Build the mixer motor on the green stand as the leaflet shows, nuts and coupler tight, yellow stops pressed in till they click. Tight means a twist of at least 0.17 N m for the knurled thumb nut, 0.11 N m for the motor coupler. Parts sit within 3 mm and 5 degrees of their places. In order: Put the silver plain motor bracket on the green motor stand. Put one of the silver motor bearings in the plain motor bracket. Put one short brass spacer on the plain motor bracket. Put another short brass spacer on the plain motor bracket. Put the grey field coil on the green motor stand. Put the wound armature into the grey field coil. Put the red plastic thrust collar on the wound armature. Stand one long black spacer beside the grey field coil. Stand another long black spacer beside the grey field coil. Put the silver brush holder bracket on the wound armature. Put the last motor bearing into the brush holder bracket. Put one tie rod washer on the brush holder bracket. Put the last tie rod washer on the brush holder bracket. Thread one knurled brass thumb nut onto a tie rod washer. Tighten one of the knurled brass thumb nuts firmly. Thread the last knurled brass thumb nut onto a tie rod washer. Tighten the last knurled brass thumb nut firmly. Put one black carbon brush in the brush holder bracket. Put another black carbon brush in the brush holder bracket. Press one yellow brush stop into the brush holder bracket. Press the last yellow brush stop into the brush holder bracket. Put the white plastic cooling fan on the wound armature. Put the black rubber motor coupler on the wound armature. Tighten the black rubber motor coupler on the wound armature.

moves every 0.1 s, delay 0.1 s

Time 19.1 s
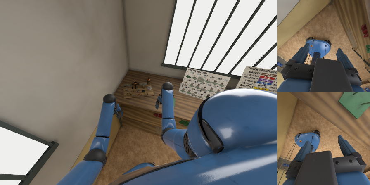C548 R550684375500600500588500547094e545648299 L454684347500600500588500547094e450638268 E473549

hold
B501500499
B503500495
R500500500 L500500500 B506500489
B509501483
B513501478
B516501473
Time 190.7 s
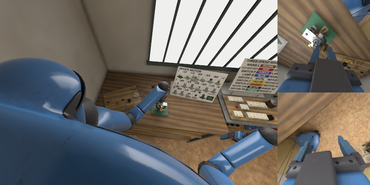C558 R649681272500600500587500451094e582645234 L541695348500600500415500447029e484645293 E530558

L500500500500446500500
L500500500500445500500
L500499500500445500500
L500499500500445500500
L500500500500445500500
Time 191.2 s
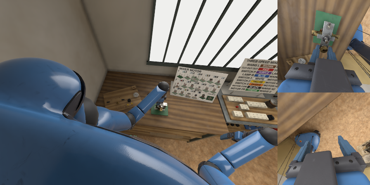C558 R649681272500600500587500451094e582645234 L541695348500600500502500400029e483645293 E530558

L500500500500445500500
L500500499500445500500
L500499499500446500500
L499499500500445500500
L500500500500445500500
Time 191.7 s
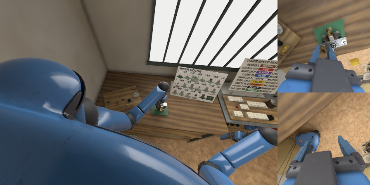C558 R649681272500600500587500451094e582645234 L541695348500600500587500451029e484645293 E530558

L500500500500445500500
L500500500500445499500
L500499500500445499500
L499500500500446500500
L499500500500446500500
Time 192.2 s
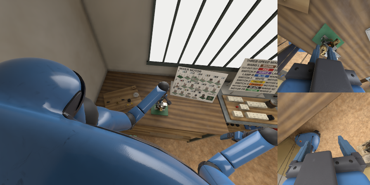C558 R649681272500600500587500451094e582645234 L541695348500600500586500551029e483645293 E530558

L500500500500445500500
L500499500500445500500
L500499500500447500500
L500500500500455500500
L500500500500465500500
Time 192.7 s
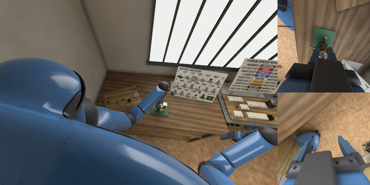C558 R649681272500600500587500451094e582645234 L541695348500600500502500600029e484645293 E530558

L500499500500480500500
hold
hold
L500500499500500500471
hold
hold
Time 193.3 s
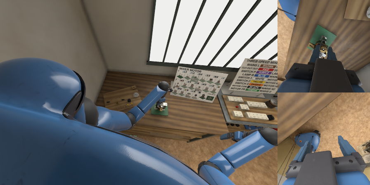C558 R649681272500600500587500451094e582645234 L541695348500600500477500597029e484645293 E530558

hold
hold
hold
L500500500500503500500
L500500500500514500500
L500500500500527499500
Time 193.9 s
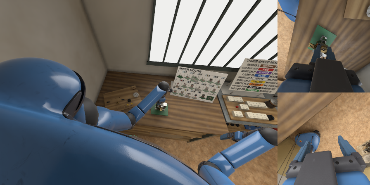C558 R649681272500600500587500451094e582645234 L541695348500600500482500598024e484645293 E530558

L500500500500541499500
L500500500500550500500
L500500500500554500500
L500500500500555500500
L500500501500555500500
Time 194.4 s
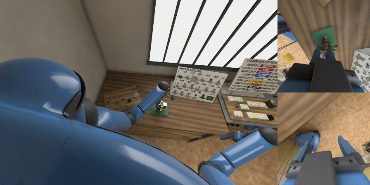C558 R649681272500600500587500451094e582645234 L541695348500600500562500578024e484645293 E530558

L500500501500555500500
L500500501500555500500
L500500501500555500500
L500500501500555500500
L500500501500555500500
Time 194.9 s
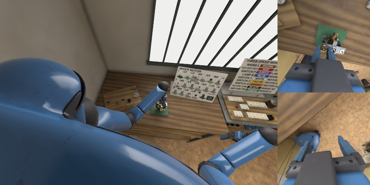C558 R649681272500600500587500451094e582645234 L541695348500600500599500485024e484645293 E530558

L500500501500555500500
L500500501500554500500
L500500501500554499500
L500500501500555499500
L500500501500555500500
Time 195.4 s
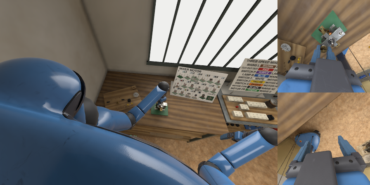C558 R649681272500600500587500451094e582645234 L541695348500600500537500407024e484645293 E530558

L500500500500555500500
L500500500500555500500
L500500500500555500500
L500500500500555500500
L500500500500555500500
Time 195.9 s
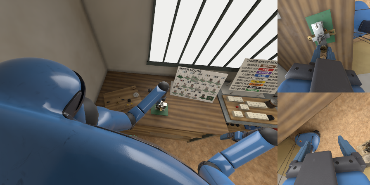C558 R649681272500600500587500451094e582645234 L541695348500600500439500421024e484645293 E530558

L500500500500555500500
L500500500500555500500
L500500500500555500500
L500500500500553500500
L500500500500545500500
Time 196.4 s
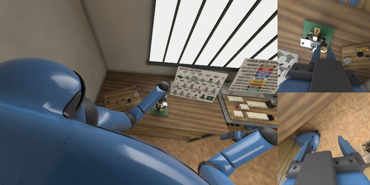C558 R649681272500600500587500451094e582645234 L541695348500600500401500513024e484645293 E530558

L500500500500534500500
L500500500500519500500
L500500500500507500500
hold
hold
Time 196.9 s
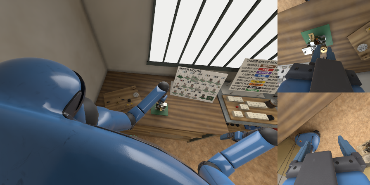C558 R649681272500600500587500451094e582645234 L541695348500600500415500553024e484645293 E530558

L500500500500499500514
L500500500500499500505
L500500500500500500500
hold
L500500500500498500500
L500500500500486500500
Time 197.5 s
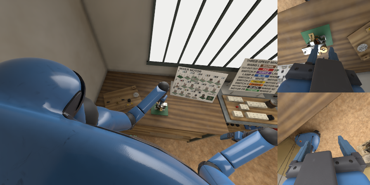C558 R649681272500600500587500451094e582645234 L541695348500600500415500553038e483645293 E530558

L500499500500473500500
L499499500500459500500
L499500500500450500500
L500500500500446500500
L500500500500445500500
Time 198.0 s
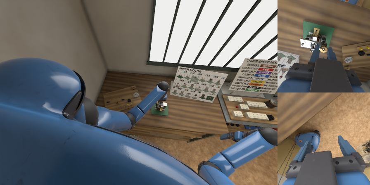C558 R649681272500600500587500451094e582645234 L541695348500600500400500497029e483645293 E530558

L500500499500445500500
L500500499500445500500
L500499500500445500500
L500499500500446500500
L500500500500445500500
